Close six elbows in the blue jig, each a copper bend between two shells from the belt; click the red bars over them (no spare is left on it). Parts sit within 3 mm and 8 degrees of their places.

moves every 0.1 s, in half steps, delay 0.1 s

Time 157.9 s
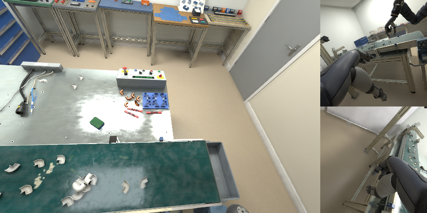C557 R554672157500600499402500481018t515524624i515570625m506543574r490540566l479539560e603666225 L568673041500581558551550430096t515512623i521394624m504394625r487393622l472396602e659665000

B531498472
R502498499 B526499477
L504498500 B521499484
R503498497 B516499487
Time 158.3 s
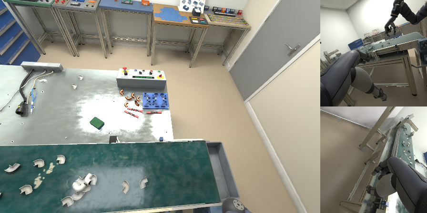C557 R545672166500600499400500490018t515524624i515570625m506543574r490540566l479539560e600666230 L548673050505582558544550426096t515512623i521394624m504394625r487393622l472396602e631665000

B511499491
B506499496
L504498499
hold
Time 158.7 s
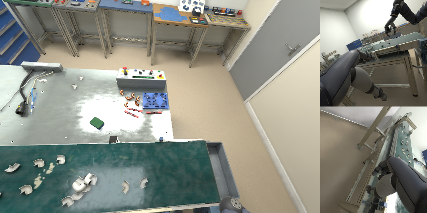C557 R541672168500600499400500492018t515524624i515570625m506543574r490540566l479539560e597666232 L543673052506582558543550425096t515512623i521394624m504394625r487393622l472396602e622665000

hold
hold
hold
hold
